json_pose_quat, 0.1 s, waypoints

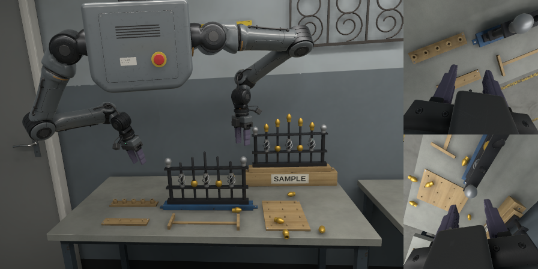R 234 -398 1094, 0 0 -100, 90 43 0, 48. L 303 85 1028, 15 -26 -95, -71 -70 8, 48. Base. Camera -1088 -66 1468, 97 -11 -24, -12 -99 -6
{"right": {"position": [0.234, -0.398, 1.094], "rotation": [0.001, -0.535, -0.845, 0.002], "gripper": 0.048}, "left": {"position": [0.303, 0.085, 1.028], "rotation": [0.093, 0.915, -0.373, 0.122], "gripper": 0.048}, "base": [0.000, 0.000, 0.000]}

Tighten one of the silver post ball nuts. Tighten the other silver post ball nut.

{"right": {"position": [0.234, -0.399, 1.087], "rotation": [0.000, -0.440, -0.898, 0.002]}, "left": {"position": [0.309, 0.048, 1.034], "rotation": [0.065, 0.929, -0.355, 0.083]}, "base": [0.000, 0.000, -0.001]}
